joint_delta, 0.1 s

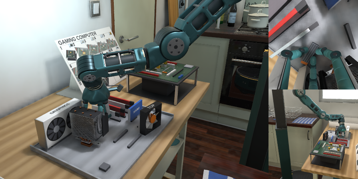R joints -9 38 45 -38 -94 -75, 561 10 24, 0 1 -100, 9 100 1, 23, tips 0 -25 153, 14 8 151, -15 9 151. Torso joints 734. Base. Camera 434 757 488, -1 -91 -41, -100 1 0

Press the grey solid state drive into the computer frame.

R500500500500500500482t500516493i487492493m511493494 B500500500
